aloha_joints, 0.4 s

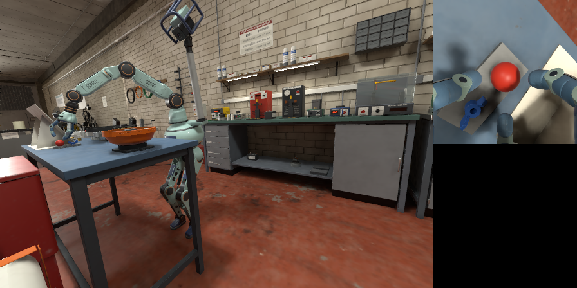R joints 20 43 74 5 32 57, 647 -245 929, 37 -14 -92, 13 -97 19, 55, tips 0 -35 147, 31 18 146, -31 18 147. Torso joints 273. Base. Camera 900 1130 1008, -77 -61 -18, -61 79 -7
[0.355, 0.750, 1.300, 0.086, 0.558, 1.002, 0.39, 0.000, -0.035, 0.147, 0.031, 0.018, 0.146, -0.031, 0.018, 0.147, 0.273, 0.000, 0.000, 0.000]

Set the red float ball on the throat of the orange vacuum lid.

[0.355, 0.841, 1.234, 0.090, 0.531, 0.997, 0.34, 0.000, -0.030, 0.146, 0.027, 0.016, 0.147, -0.026, 0.015, 0.147, 0.273, 0.000, 0.000, 0.000]
